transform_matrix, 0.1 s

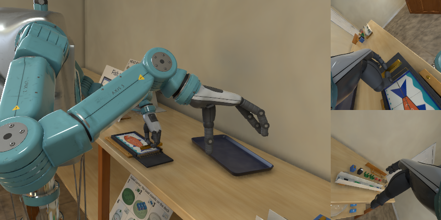R 411 -479 333, 36 -22 -91, 89 -21 40, 96, tips 15 -12 123, 21 106 124, 4 106 125. L 426 115 51, 0 0 -100, -28 96 0, 2, tips 19 -34 107, 20 -58 108, 7 -45 63. Base. Camera 57 -991 572, 34 89 -29, 94 -33 7
right matrix: 0.281 0.890 0.359 0.411 0.952 -0.211 -0.223 -0.479 -0.123 0.404 -0.906 0.333; gripper: 0.096; thumb: 0.015 -0.012 0.123; index: 0.021 0.106 0.124; middle: 0.004 0.106 0.125
left matrix: -0.960 -0.279 0.004 0.426 -0.279 0.960 0.004 0.115 -0.005 0.003 -1.000 0.051; gripper: 0.002; thumb: 0.019 -0.034 0.107; index: 0.020 -0.058 0.108; middle: 0.007 -0.045 0.063
base: 0.000 0.000 0.000

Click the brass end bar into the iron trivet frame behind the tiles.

left matrix: -0.960 -0.279 0.004 0.426 -0.279 0.960 0.004 0.117 -0.005 0.003 -1.000 0.039; gripper: 0.000; thumb: 0.019 -0.042 0.103; index: 0.020 -0.050 0.104; middle: 0.007 -0.045 0.062
